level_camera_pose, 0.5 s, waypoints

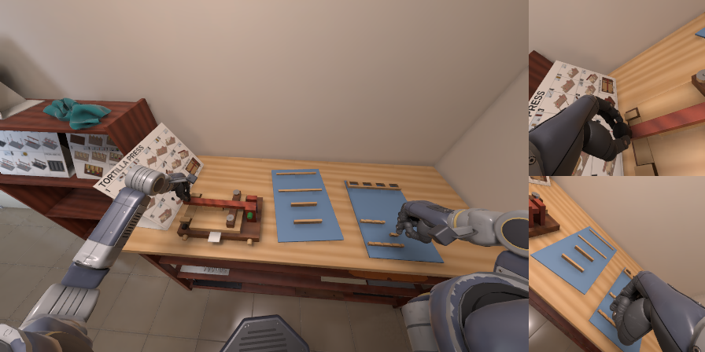R 365 439 223, 0 100 -1, -9 1 100, 0, tips 21 44 80, 17 48 124, 6 44 75, -10 40 66, -22 38 59. L -309 541 426, -1 100 0, 15 1 -99, 22, tips 22 -29 124, 24 -67 125, 5 -65 125, -10 -43 56, -22 -42 51. Base. Camera 701, 0 72 70, 100 0 0
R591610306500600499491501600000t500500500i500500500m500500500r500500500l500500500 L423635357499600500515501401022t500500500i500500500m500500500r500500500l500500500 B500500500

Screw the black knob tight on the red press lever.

Rt500499500m500500499r500499500 L423635356500600500530500405008t487482493i499510497m501509496
